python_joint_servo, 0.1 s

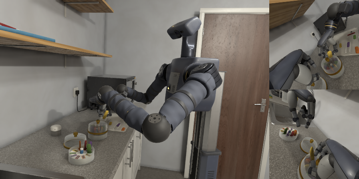R joints 14 46 -24 126 42 -61 27, 483 -170 137, 12 24 -96, 92 34 20, 7, tips 18 31 107, 18 61 109, 6 45 66, -10 41 59, -22 41 53. L joints 55 29 -61 102 76 -45 -13, 512 -58 198, 8 -40 -91, -31 86 -40, 8, tips 15 -30 125, 15 -63 126, 7 -44 74, -10 -40 66, -21 -39 60. Torso joints 839. Base. Camera 491 898 463, -17 -98 -13, -98 17 5
right.servo_j([0.242, 0.807, -0.411, 2.195, 0.724, -1.073, 0.468])
right.gripper.move(0.007)
right.move_thumb(0.018, 0.031, 0.107)
right.move_index(0.018, 0.061, 0.109)
right.move_middle(0.006, 0.045, 0.066)
right.move_ring(-0.010, 0.041, 0.059)
right.move_little(-0.022, 0.041, 0.053)
left.servo_j([0.958, 0.512, -1.071, 1.783, 1.331, -0.784, -0.225])
left.gripper.move(0.008)
left.move_thumb(0.015, -0.030, 0.125)
left.move_index(0.015, -0.063, 0.126)
left.move_middle(0.007, -0.044, 0.074)
left.move_ring(-0.010, -0.040, 0.066)
left.move_little(-0.021, -0.039, 0.060)
torso.move(0.839)
base.move(0.000, 0.000, 0.000)

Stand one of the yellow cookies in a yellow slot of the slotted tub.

right.servo_j([0.305, 0.647, -0.440, 2.178, 0.609, -1.277, 0.719])
right.gripper.move(0.000)
right.move_thumb(0.018, 0.033, 0.105)
right.move_index(0.019, 0.057, 0.107)
right.move_middle(0.006, 0.044, 0.066)
right.move_ring(-0.011, 0.041, 0.058)
right.move_little(-0.021, 0.040, 0.054)
left.servo_j([0.965, 0.457, -1.048, 1.702, 1.582, -0.825, -0.548])
